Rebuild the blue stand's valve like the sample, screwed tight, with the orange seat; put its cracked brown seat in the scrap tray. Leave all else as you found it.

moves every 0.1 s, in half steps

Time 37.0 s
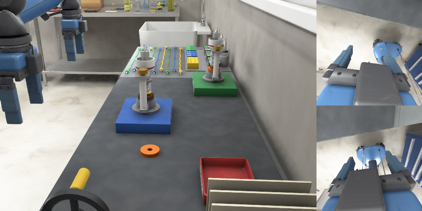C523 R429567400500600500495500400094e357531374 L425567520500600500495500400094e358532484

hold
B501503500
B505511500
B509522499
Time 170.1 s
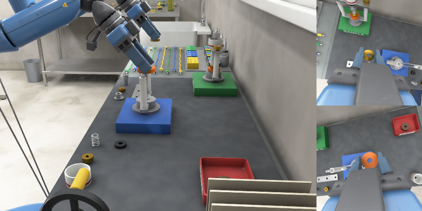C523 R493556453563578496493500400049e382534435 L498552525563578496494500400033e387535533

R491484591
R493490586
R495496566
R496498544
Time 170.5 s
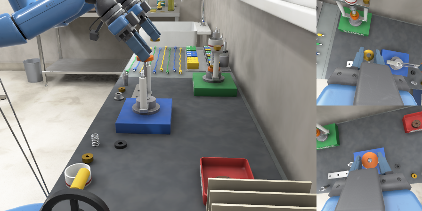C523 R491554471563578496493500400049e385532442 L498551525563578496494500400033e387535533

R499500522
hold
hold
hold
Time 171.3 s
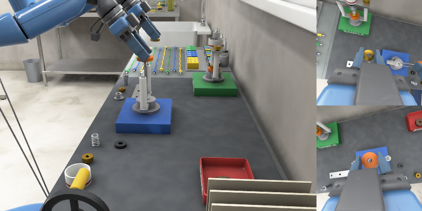C523 R491556474563578496494500400049e385532443 L498551525563578496494500400033e387535533

R497530499
R497530499
R497538499
R500548500
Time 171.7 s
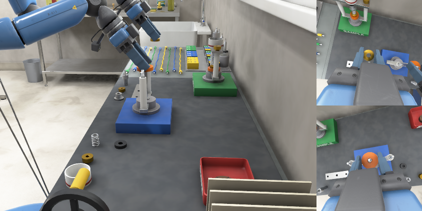C523 R491565474563578496494500400049e383533442 L498551525563578496494500400033e387535533

R500564500
R500574500
R497572499
R497562499
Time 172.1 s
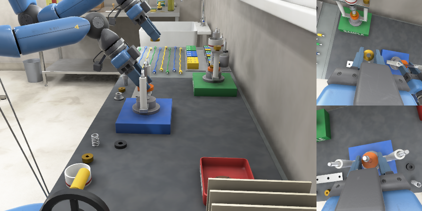C523 R491580474563578496494500400049e382533441 L498551525563578496494500400033e387535533

R498544501
R500526500
R498510501
hold
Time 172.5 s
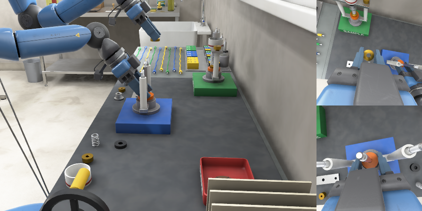C523 R491586474563578496494500400049e382533441 L498551525563578496494500400033e387535533

R499500498
hold
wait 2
R498500501500500500515
hold
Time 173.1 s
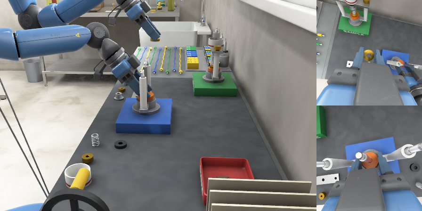C523 R491586474563578496494500400049e382533441 L498551525563578496494500400033e387535533

hold
hold
hold
hold
R488490500
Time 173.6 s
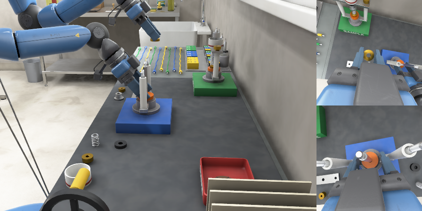C523 R490585474563578496494500400064e382533441 L498551525563578496494500400033e387535533

R466474502
R444460503
R429450502
R432454491500500504500 L495498487
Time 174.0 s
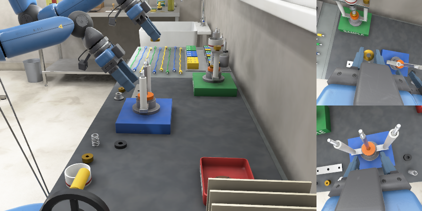C523 R477576474562578496494500400064e373536438 L498551525563578496494500400033e387535533

R445470474500500512500 L493500465
R458490453501500521500 L492504440
R466506432501500530500 L491506419
R469518421502500534500 L489506407
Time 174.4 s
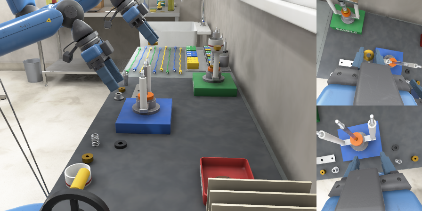C523 R468575463548588497494500400064e368538434 L496552510563578496494500400033e386535530

R468528419503502536500 L488506405
R467538422503502536500 L486506406
R469546428503500536500 L484504407
R471552431501500537500 L485504411
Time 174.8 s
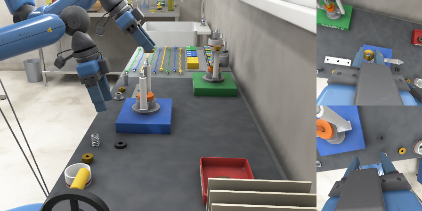C523 R461584445522598499494500400064e370538431 L493554489563578496494500400033e387534523

R472554433501500537500 L487504415
R474546441501500530500 L491504426
R482532457501500521500 L492502447
R487518475501500513500 L494500471
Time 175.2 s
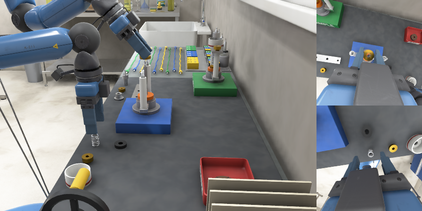C523 R456594434501600500494500400064e375536429 L491555475563578497494500400033e389532517

R493506492 L497500490
R498500501
hold
hold
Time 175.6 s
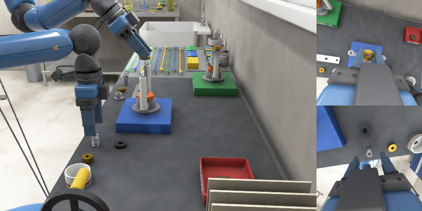C523 R456594434500600500494500400064e376536429 L491555474563578496494500400033e389532517

R500522500500500500473 L502510499
R500542500 L502524499
R500540500 L500530500
R500528500 L500528500
